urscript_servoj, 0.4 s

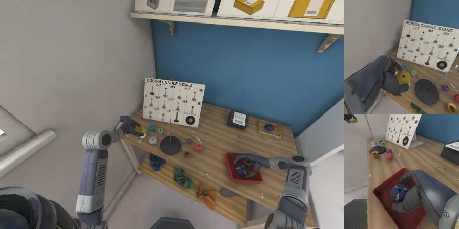R joints 52 32 -16 51 58 -99 -54, 428 -333 22, -30 57 -77, 88 48 0, 68, tips 14 4 124, 23 86 126, 7 88 124, -10 42 60, -22 40 54. L joints 58 12 -47 116 25 -73 39, 502 207 196, 31 -57 -77, -88 -48 0, 27, tips 15 -18 125, 15 -75 125, 6 -45 63, -10 -43 56, -22 -41 51. Torso joints 601. Base. Camera 114 7 705, 71 7 -70, 10 -100 0
servoj([0.9067, 0.5515, -0.2738, 0.8921, 1.0081, -1.7321, -0.9383]) # right
rq_move(74) # right
set_thumb([0.014, 0.004, 0.124]) # right
set_index([0.023, 0.086, 0.126]) # right
set_middle([0.007, 0.088, 0.124]) # right
set_ring([-0.010, 0.042, 0.060]) # right
set_little([-0.022, 0.040, 0.054]) # right
servoj([1.0203, 0.2051, -0.8246, 2.0174, 0.4400, -1.2708, 0.6755]) # left
rq_move(184) # left
set_thumb([0.015, -0.018, 0.125]) # left
set_index([0.015, -0.075, 0.125]) # left
set_middle([0.006, -0.045, 0.063]) # left
set_ring([-0.010, -0.043, 0.056]) # left
set_little([-0.022, -0.041, 0.051]) # left
set_torso([0.601])
set_base([0.000, 0.000, 0.0000])

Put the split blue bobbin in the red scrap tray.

servoj([0.9052, 0.5658, -0.2688, 0.9149, 1.0118, -1.7561, -0.9087]) # right
rq_move(72) # right
set_thumb([0.015, 0.006, 0.125]) # right
set_index([0.023, 0.087, 0.126]) # right
set_middle([0.005, 0.094, 0.126]) # right
set_ring([-0.010, 0.040, 0.066]) # right
set_little([-0.021, 0.039, 0.059]) # right
rq_move(224) # left
set_thumb([0.016, -0.030, 0.123]) # left
set_index([0.016, -0.063, 0.123]) # left
set_little([-0.021, -0.041, 0.051]) # left
set_base([0.000, 0.000, 0.0004])
